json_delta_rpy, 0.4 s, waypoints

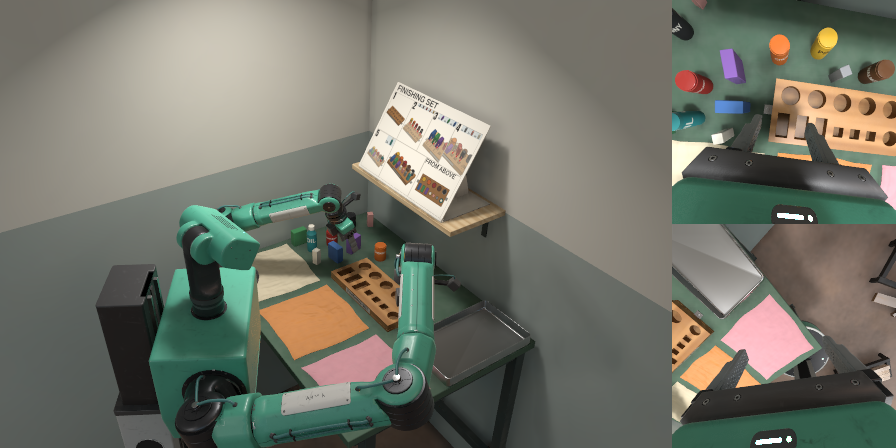R 534 68 267, 0 0 -100, 0 -100 0, 110. L 411 632 140, 30 17 -94, 46 -89 -1, 64. Base. Camera 299 -1094 1321, 3 84 -54, 100 -5 -1

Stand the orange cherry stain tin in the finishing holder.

{"right": {"position": {"x": 0.2, "y": 0.0, "z": -0.1}, "rotation": {"roll": 0.1, "pitch": 0.0, "yaw": 0.0}}, "left": {"position": {"x": 4.0, "y": 6.8, "z": -9.8}, "rotation": {"roll": 0.7, "pitch": -2.1, "yaw": 2.9}}, "base": {"forward": -0.1, "left": -0.2, "turn_left": 0.0}}
